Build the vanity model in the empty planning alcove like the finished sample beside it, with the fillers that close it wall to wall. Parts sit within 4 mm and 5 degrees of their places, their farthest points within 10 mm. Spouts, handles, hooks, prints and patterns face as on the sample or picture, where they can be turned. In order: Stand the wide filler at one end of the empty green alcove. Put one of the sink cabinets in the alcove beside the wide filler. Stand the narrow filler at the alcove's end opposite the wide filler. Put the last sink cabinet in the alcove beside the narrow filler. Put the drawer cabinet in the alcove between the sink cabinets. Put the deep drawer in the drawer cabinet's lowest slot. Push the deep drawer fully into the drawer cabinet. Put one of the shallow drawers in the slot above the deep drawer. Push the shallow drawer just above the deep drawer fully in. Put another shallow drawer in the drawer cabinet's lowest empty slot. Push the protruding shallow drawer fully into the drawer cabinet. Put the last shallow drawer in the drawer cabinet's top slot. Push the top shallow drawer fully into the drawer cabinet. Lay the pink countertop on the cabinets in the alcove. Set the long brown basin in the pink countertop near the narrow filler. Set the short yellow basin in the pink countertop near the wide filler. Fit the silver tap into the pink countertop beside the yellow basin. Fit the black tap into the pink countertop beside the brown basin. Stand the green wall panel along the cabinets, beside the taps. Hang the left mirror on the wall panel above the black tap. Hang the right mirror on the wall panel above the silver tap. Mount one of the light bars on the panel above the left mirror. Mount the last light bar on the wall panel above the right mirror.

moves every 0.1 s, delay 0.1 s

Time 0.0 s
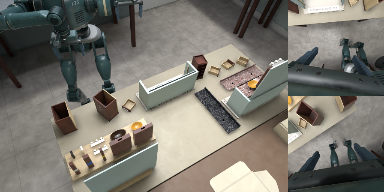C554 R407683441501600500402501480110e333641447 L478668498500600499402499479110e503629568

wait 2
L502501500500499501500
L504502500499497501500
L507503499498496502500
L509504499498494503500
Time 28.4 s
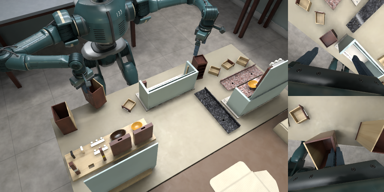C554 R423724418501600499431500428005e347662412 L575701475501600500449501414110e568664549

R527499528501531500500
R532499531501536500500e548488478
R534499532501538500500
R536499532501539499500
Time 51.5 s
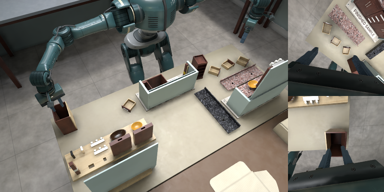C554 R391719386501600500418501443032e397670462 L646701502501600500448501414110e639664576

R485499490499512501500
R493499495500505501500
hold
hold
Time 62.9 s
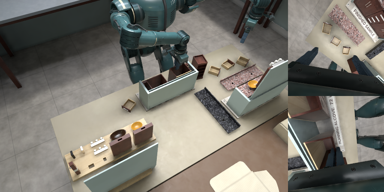C554 R545727464501600500452500587005e483646430 L646701502501600500448501414110e639664576

R500499500
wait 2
R503500499
R505500499499500500500
R506500499
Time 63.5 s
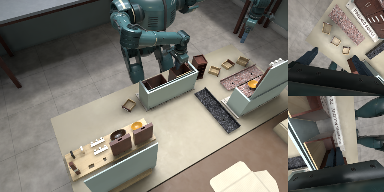C554 R546727464501600500452500587005e483646430 L646701502501600500448501414110e639664576

R506500498
R504502499
R501503500
R500503500
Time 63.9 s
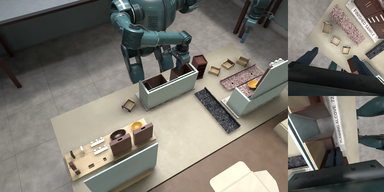C554 R548728463500600500452500587005e485646431 L646701502501600500448501414110e639664576

R500503500
hold
hold
hold
R500500500500500500514
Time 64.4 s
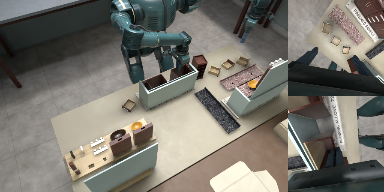C554 R548729463501600500452500587005e486647431 L646701502501600500448501414110e639664576

hold
hold
hold
R500495500 L496501498500498500500
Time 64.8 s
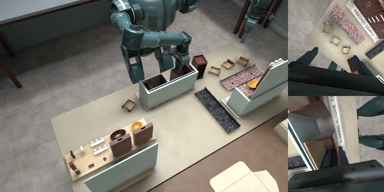C554 R548729463501600500452500587019e486647431 L646701502501600500448501414110e639664576

R500486500 L488504494500495500500
R496479497 L476507489500491500460
R490478492 L464510484500486500460
R479482484 L455512480501483500460
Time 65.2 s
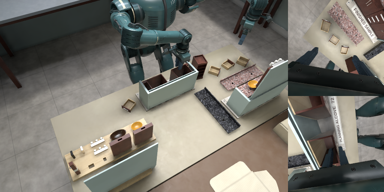C554 R547724463501600500452501587019e484645431 L640703499501600500455500411106e640663574

R466489474 L451514478501481500460
R456494467e445499496 L450514477500480500460
R453496465e441501500 L451514477500480500460e502494463
R453496465e441505504 L451515477500480500460e500493459
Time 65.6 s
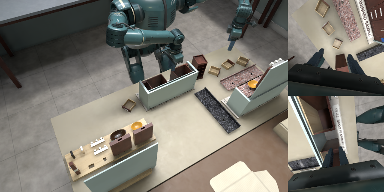C554 R534718452501600500452501587019e465643429 L620709490501600500480501402070e641663562

R454496465e443508507 L451515477500480501464
R454495465e445510511 L452514478500481501500
R453495465e447510515 L455513479500482500500
R454495465 L462511482500484500500
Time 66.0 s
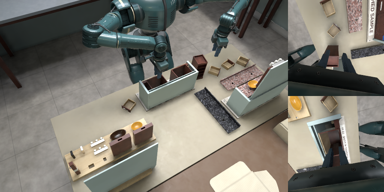C554 R514716437501600500452501587019e440646432 L598715480501600500509500400034e640660544

R454496465 L473508487500489500500
R455496466 L485505493500494500500
R457496467 L494502497500497500500
R464496472
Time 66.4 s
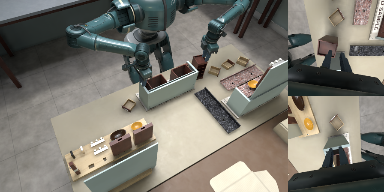C554 R494714421501600500452501587019e421652439 L586719474501600501526500403025e637660530

R474497480
R485498489
R495499495
hold
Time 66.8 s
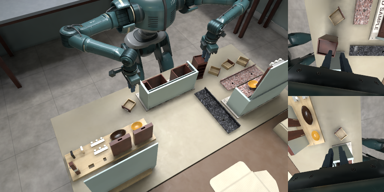C554 R482713412501600499452501588019e413656444 L585719474501600500527500404025e636660530

hold
hold
L499506500499500500500
L498513499
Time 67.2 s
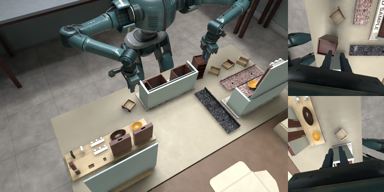C554 R482713412500600499452501588019e414656444 L585719474501600500527500404025e636660530

L498517500
L499517500
L500516500
L500514500
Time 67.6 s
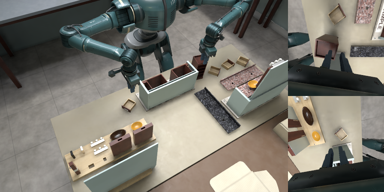C554 R482713412500600499452501588019e414656444 L585726474501600500527499404025e637663529

L500508500
hold
L500500500
L500500500500500500474
hold
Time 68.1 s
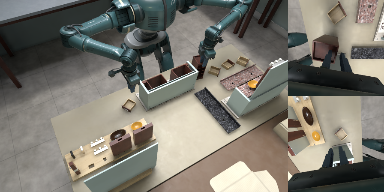C554 R482713412500600499452501588019e414656444 L585729474501600499527499404025e637665529

hold
hold
hold
hold
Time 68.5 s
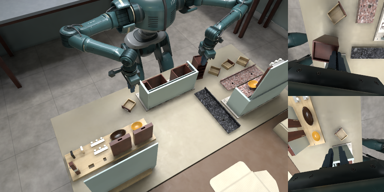C554 R482713412500600499452501588019e414656444 L585729474501600500527499404004e637665529

L500496500
L500489500
L500483500
L500482500
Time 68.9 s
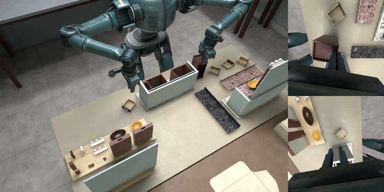C554 R482713412500600499452501588019e414656444 L585727474501600500527499404003e637664529

L500487500
L500493500
hold
L500499500500500501500
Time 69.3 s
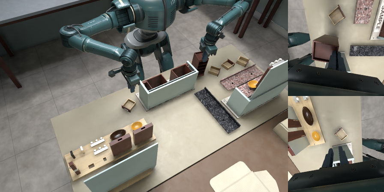C554 R482713412500600499452501588019e414656444 L585722474501600499527499404003e637662530

hold
hold
hold
L498494499500506500500
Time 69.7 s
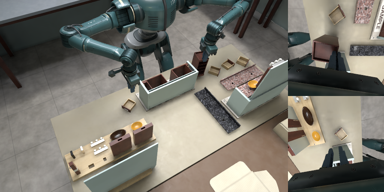C554 R482713412500600499452501588019e414656444 L585722474500600499527499404003e637662530

L495485498500514500500
L492474497500523500500e495485493
L489467497500531500500
L488461496500536500500
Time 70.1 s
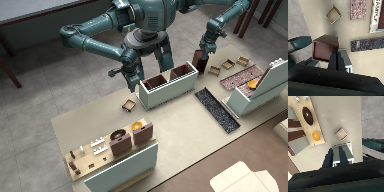C554 R482713412500600499452501588019e414656444 L583716473500600499507499400003e636659529

L488459495500539500500
L487459495500540500500
L486460495500539500500
L485462494500539500500
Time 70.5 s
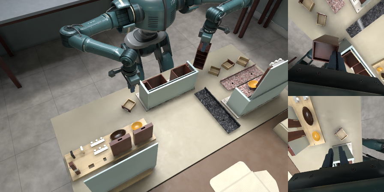C554 R482713412500600499452501588019e414656444 L578699471500600500453500412003e632652524

L483465493500540500500e486484484
L479470492500540500500e483477485
L476474491500539500500e480477484
L472481490500539499500e478481482
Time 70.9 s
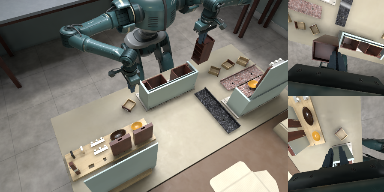C554 R482713412500600499452501588019e414656444 L570683468500600500411500453003e626645517

L469487489500540500500e476484480
L465493487500540500500e474490477
L462497485500539500500e472498473
L460501484500539500500e469503471
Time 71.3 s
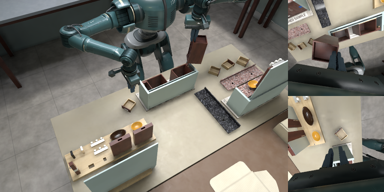C554 R482713412500600499452501588019e414656444 L556677463501600501401501511003e616638508

L460504485500539500500e468504473
L461507486499539500500
L463510486499537500500
L470514488500530500500
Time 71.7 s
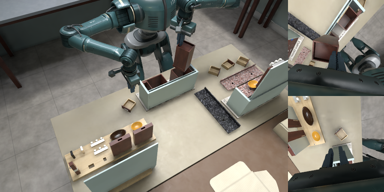C554 R482713412500600499452501588019e414656444 L539679457501600500424501565003e602640496

L479516492500522500500
L489517496500513500500
L495517498500506500500
L499511499
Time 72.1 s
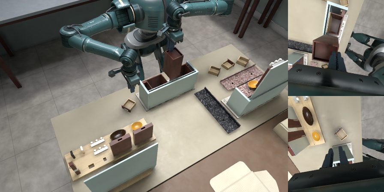C554 R482713412500600499452501588019e414656444 L529686453501600500450500587003e594645489

L500504500
hold
hold
L500500500499500500500
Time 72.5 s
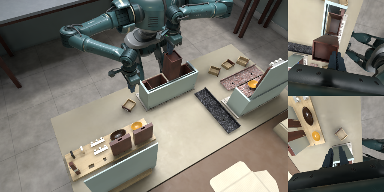C554 R482713412500600499452501588019e414656444 L529689453501600500452500588003e594647489

hold
hold
hold
L501500501498500503500
L501501502496500505500
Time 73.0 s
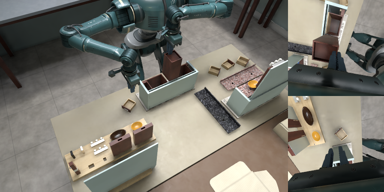C554 R482713412500600499452501588019e414656444 L529689453501600500452501588003e594647489

L502503503497500505500
L502505502498500503500
L503504502e506500503
L504501502e504497503
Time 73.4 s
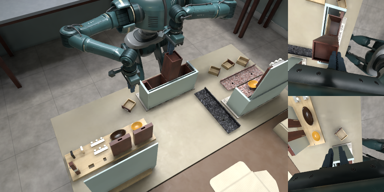C554 R482713412500600499452501588019e414656444 L529690454494600495452502588003e599649491

L503499502
L502500501501500498500
L498501499502500496500
L495502498503500494500
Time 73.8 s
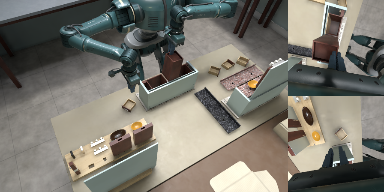C554 R482713412500600499452501588019e414656444 L530691454495600495452502588003e600648491

L495503497
L497504498501500497500
hold
hold
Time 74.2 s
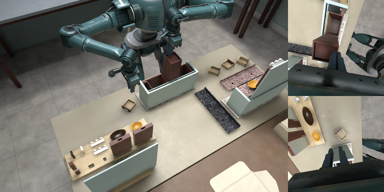C554 R482713412500600499452501588019e414656444 L529692453501600499452502588003e595648489

hold
L499508499
L499518499
L499528500
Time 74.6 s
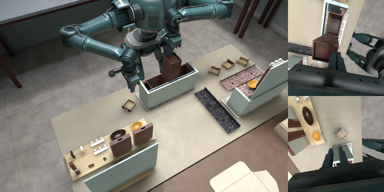C554 R482713412500600499452501588019e414656444 L528694453501600498452502588003e595648489

L500533500
L500535500
L500535500e502515498
L499534499e501515498
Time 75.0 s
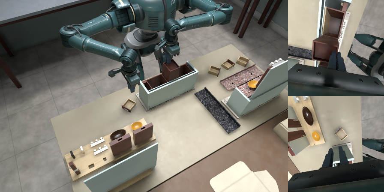C554 R482713412500600499452501588019e414656444 L528707453501600498452502588003e596656487

L499532499e500514498
L499526500
L500518499
L501513499499500500500
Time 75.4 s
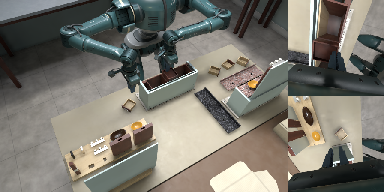C554 R482713412500600499452501588019e414656444 L528721453501600498452502588003e596662486

L501510499
L501508499
L501505499
L501504499
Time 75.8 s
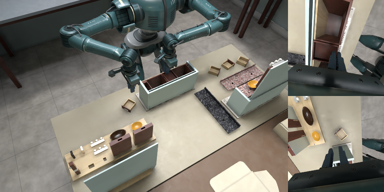C554 R482713412500600499452501588019e414656444 L528726453501600498452502588003e597664486

L501503499
hold
hold
L500500500
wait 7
L500500500500500500513
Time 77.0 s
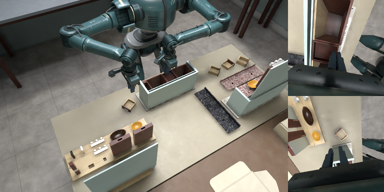C554 R482713412500600499452501588019e414656444 L528727453501600498452502588003e597665486

hold
hold
hold
L500498500
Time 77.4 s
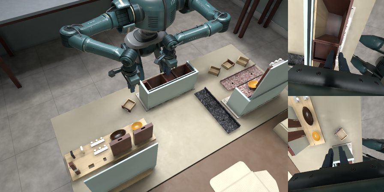C554 R482713412500600499452501588019e414656444 L528727453501600498452502588016e597665486

L499489500
L503481502500497500500
L521482509501488499500
L540487515502479499540
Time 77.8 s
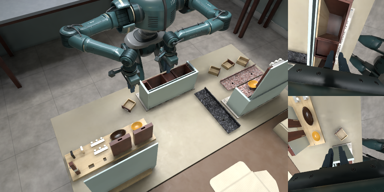C554 R482713412501600499452501588019e414656444 L529721453501600498449502586016e597663487

L553490519503473499540
L558492521503471498540e543492532
L559493522504469498540e542491537
L559494522504469499540
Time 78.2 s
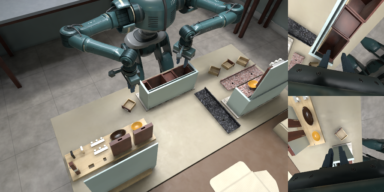C554 R482713412501600499452501588019e414656444 L552717462503600502419501558039e614660498

L560496522504469499536
L559497523504469499500
L558499522504469500500
L558500522504469500500
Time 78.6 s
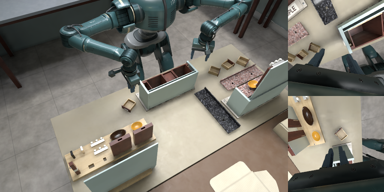C554 R482713412501600499452501588019e414656444 L578716471501600509401500515075e631659518

L559500522504470500500e520501551
L558500521503470501500
L558499521503469501500
L558500521504469501500
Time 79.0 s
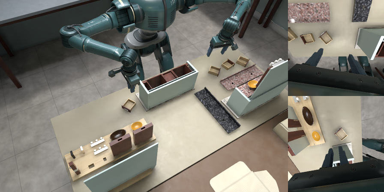C554 R482713412501600499452501588019e414657444 L604716481494599512405498469080e640661540

L558502521504471501500
L558506520504473500500
L557512520503476500500e500503527
L555519519502481500500
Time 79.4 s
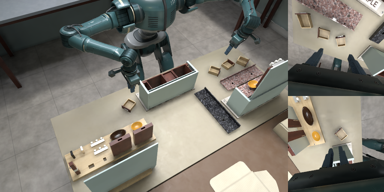C554 R482713412501600499452501588019e414657444 L629717490487598514427500432080e642664557

L552527518501488500500
L550534517501493500500
L548539516
L545542515
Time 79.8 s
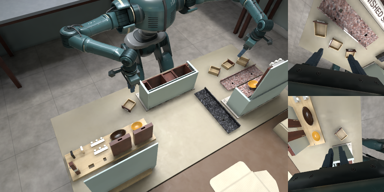C554 R482713412500600499452501588019e414657444 L652730498484598514440501420080e641667564

L543542514
L539538512
L530529509499500499500
L519519505
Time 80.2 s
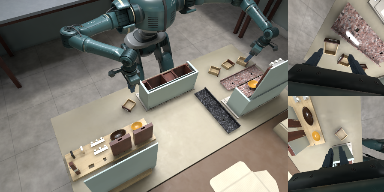C554 R482713412500600499452501588019e414657444 L670747505483598514440501420080e642673562

L509509502e500501495
L503503500e500498497
hold
hold
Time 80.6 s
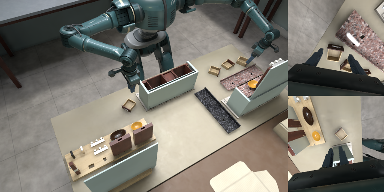C554 R482713412500600499452501587019e414656444 L673750506484598513440501420080e642674559

hold
hold
L500508500
L501516501500499500494
R500500500 L500520501
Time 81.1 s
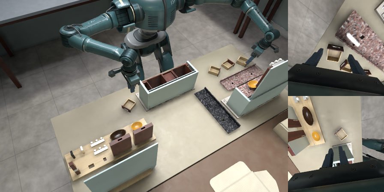C554 R482713412500600499452501588019e414656444 L673752506484598513440501420080e642674559

L499520501
L498519501
L498516501
L499509501
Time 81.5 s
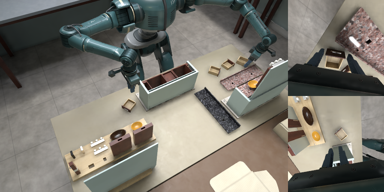C554 R482713412500600499452501588019e414656444 L673760506483598513440501420074e641677557

hold
L501500500
L501500500500499500481
hold
